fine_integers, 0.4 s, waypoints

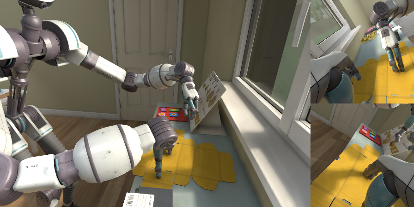R 729 -71 819, 2 3 -100, 0 100 3, 119, tips 21 -15 151, 30 130 154, 7 129 153. L 805 154 937, 9 -18 -98, -48 85 -20, 36, tips 22 -19 144, 23 -97 144, 8 -54 93. Base. Camera 858 -682 1346, -24 89 -39, 96 27 1
72924,-7092,81912,30,31248,466,11900,2100,-1502,15141,2988,12965,15358,657,12926,15320,80519,15422,93735,-7839,29878,-3015,3633,2224,-1873,14401,2267,-9651,14373,846,-5440,9290,0,0,0

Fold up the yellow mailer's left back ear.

72894,-7265,79927,29,31443,-36,11900,2126,-1344,15195,2996,12954,15362,463,13253,15602,83000,14198,87245,-6396,30089,-3219,3610,2306,-1870,14168,2262,-9823,14343,844,-5440,9279,-3,28,-3
